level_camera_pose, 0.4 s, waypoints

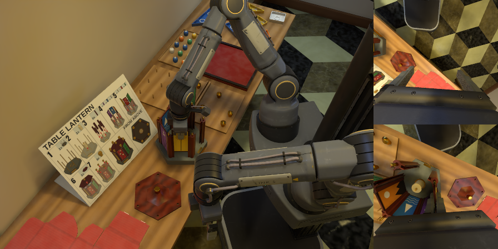R -22 1010 737, 0 100 0, -1 0 -100, 3. L 50 864 368, 0 100 0, 20 0 -98, 110. Base. Camera 1987, 0 79 61, 100 0 0
R495753434500600500499500400003 L512716342500600500520500402110 B500500500

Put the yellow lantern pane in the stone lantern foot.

R495761434500600500499500400000
